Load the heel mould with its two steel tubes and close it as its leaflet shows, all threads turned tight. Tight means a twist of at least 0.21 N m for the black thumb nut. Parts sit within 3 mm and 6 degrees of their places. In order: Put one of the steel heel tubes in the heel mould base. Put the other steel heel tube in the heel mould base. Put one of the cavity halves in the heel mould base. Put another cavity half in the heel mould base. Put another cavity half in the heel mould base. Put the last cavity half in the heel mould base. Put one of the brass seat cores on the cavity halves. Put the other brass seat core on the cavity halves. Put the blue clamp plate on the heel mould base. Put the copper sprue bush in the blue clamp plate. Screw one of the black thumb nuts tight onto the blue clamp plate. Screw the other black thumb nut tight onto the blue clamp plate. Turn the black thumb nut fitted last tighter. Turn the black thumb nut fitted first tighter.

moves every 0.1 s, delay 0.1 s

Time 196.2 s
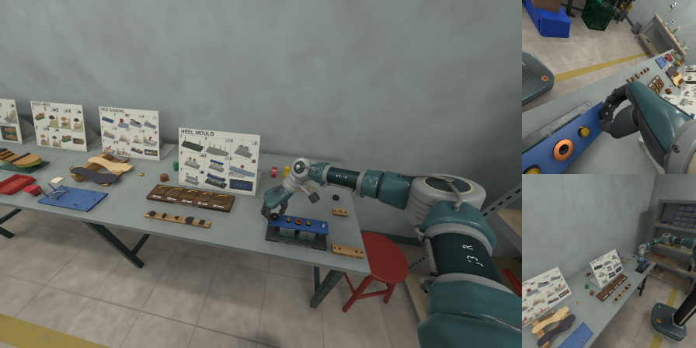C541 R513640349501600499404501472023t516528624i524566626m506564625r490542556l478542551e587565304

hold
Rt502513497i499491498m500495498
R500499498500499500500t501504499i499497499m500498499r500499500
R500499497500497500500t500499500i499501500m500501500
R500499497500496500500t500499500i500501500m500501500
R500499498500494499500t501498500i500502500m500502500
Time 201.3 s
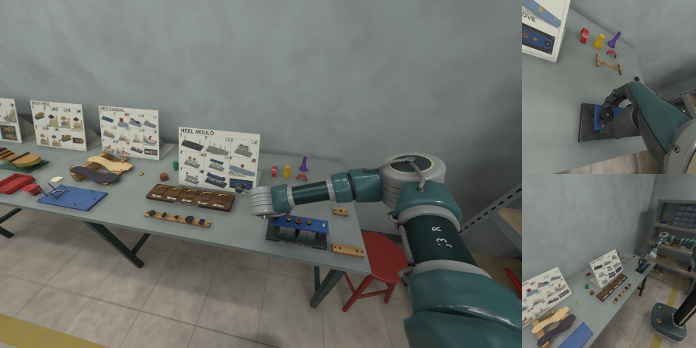C541 R514639349501600499567500574023t515527624i524564625m507566625r491540560l479540555e573559312

R500500499500556500500e462501511
R500500499500556500500r500501497l500501498e459485511
R500500499500556499500e464487508
R499500499500556500500e472495505
R500500499501556500500r499501499l500501499
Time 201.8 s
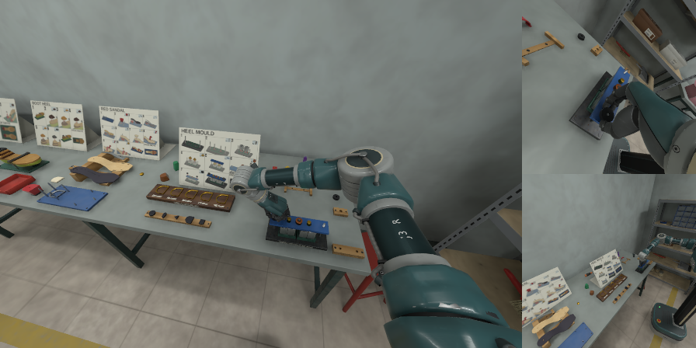C541 R514640349502600499598498481023t515527624i524564626m507566625r491541557l479541552e554559318

R500500499501556500500e490507501
R500500499501556501500
R499500499501556501500r500502499e507509499
R500500499501556501500
R500500500501556500500
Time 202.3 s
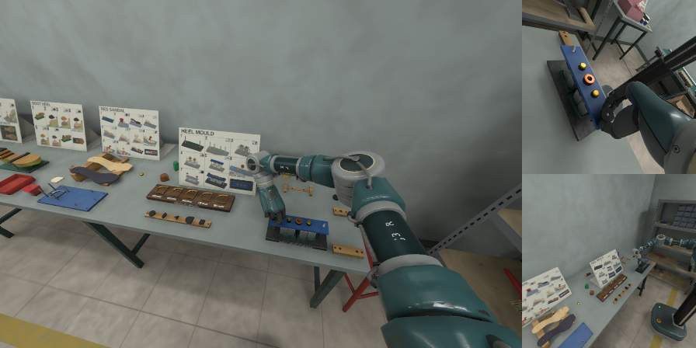C541 R514640349501600499534499406023t515527624i524564626m507566625r490543556l478542551e551562318

R500500500501557500500
R500500500501557501500
R500500500502556501500
R500500500502556501500
R500500500502556501500
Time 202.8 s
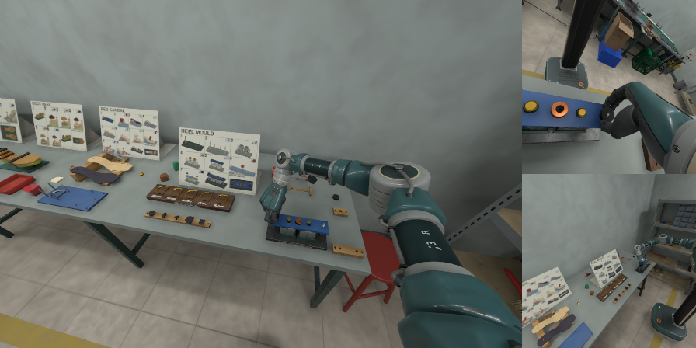C541 R514640349502600499437500422023t515527624i524564626m506566625r490543556l478542551e570564313

R500499500502552501500
R500499500501533501500
R500499500501513501500
hold
hold
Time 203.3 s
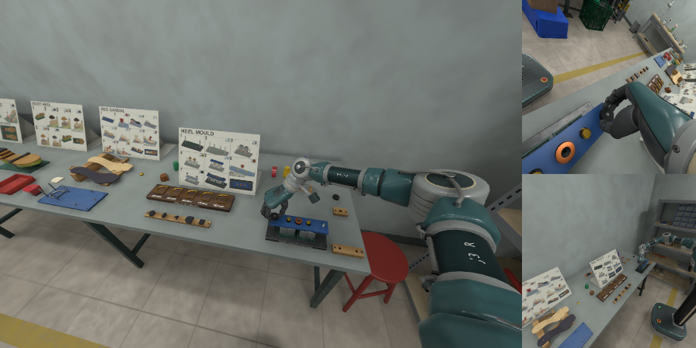C541 R513640349501600498404500472023t515527624i524565626m507566625r490543556l478542551e587563305

R500499500501498499500t502513497i499493498m500493498
R500499500501497499500t500505499i500498499m500497499
R500500500501496500500t500499500i500501500m500501500
R500500500501494500500t499499500m500501500
R499500500501488500500t499498500i499501500m500502500
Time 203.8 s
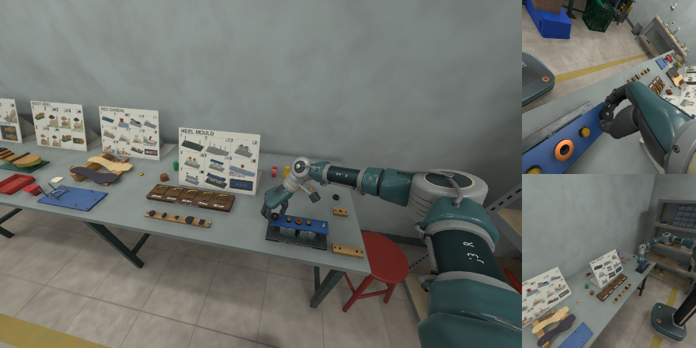C541 R514640349501600499405500468026t516527625i525567626m507568626r490543556l478542551e587563305

R499500499500480499500t499497500i499501500m500502500
R499500499500466499500t500495500i500505500m500504500r500499501l500499501
R499500499500452499500t500497500i500505499r500499502l500500503
R498500498499445499500m500501500r500498506l500498505
R498499498499444499500i500501500r500499504l500499503
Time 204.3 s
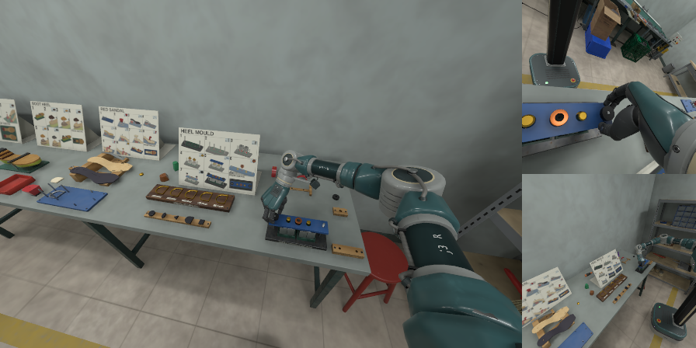C541 R514640349501600500439500421035t516522625i524572626m507572626r490542557l478541553e575565310

R499499498499443499500i500499500r500498506l501497504
R499499498499443499500t499500500r500499505l501499503
R499499499500443499500l501499503
R499499499500444499500e472488506
R499499499500443498500r500500501l500500501
